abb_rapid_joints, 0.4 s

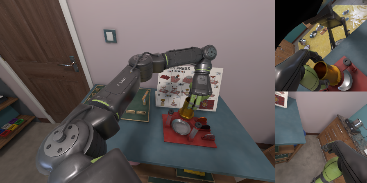R joints 61 69 -34 127 -110 95 -133, 423 -296 251, 0 0 -100, 100 0 0, 96, tips 15 -12 123, 21 106 124, 4 106 125, -13 107 122, -28 104 102. L joints 99 28 -94 56 131 -109 -110, 503 187 221, 1 0 -100, 81 58 0, 49, tips 15 -16 124, 24 -79 126, 6 -80 125, -10 -43 56, -22 -42 51. Torso joints 410. Base. Head 51 38. Camera 77 66 572, 50 61 -62, 77 -63 0
T_ROB_R: MoveAbsJ [61.1,68.7,-34.0,127.3,-110.4,95.3,-133.1], vmax, fine, tool0;
T_ROB_R: g_MoveTo 96.0;
T_ROB_R: Set_thumb [15.0,-12.0,123.1];
T_ROB_R: Set_index [21.1,105.6,124.2];
T_ROB_R: Set_middle [4.0,106.3,125.3];
T_ROB_R: Set_ring [-12.5,106.7,121.6];
T_ROB_R: Set_little [-28.1,104.4,102.2];
T_ROB_L: MoveAbsJ [98.8,28.5,-93.8,55.9,130.7,-109.5,-109.7], vmax, fine, tool0;
T_ROB_L: g_MoveTo 48.8;
T_ROB_L: Set_thumb [15.4,-15.8,124.2];
T_ROB_L: Set_index [23.9,-79.4,125.7];
T_ROB_L: Set_middle [6.2,-79.9,125.3];
T_ROB_L: Set_ring [-10.1,-43.0,55.7];
T_ROB_L: Set_little [-21.8,-42.3,51.1];
Set_torso [410.4];
Set_base [0.0,0.0,0.0];
Set_head [50.8,38.1];

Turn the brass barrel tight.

T_ROB_R: MoveAbsJ [61.0,68.8,-34.0,127.4,-110.4,95.1,-133.1], vmax, fine, tool0;
T_ROB_L: MoveAbsJ [110.0,15.5,-124.0,49.8,140.9,-114.8,-149.1], vmax, fine, tool0;
T_ROB_L: g_MoveTo 33.9;
T_ROB_L: Set_thumb [14.2,-36.7,119.9];
T_ROB_L: Set_index [22.6,-67.1,124.2];
T_ROB_L: Set_middle [6.3,-68.7,123.0];
T_ROB_L: Set_ring [-10.2,-42.9,55.6];
T_ROB_L: Set_little [-21.3,-41.8,51.5];
Set_torso [411.5];
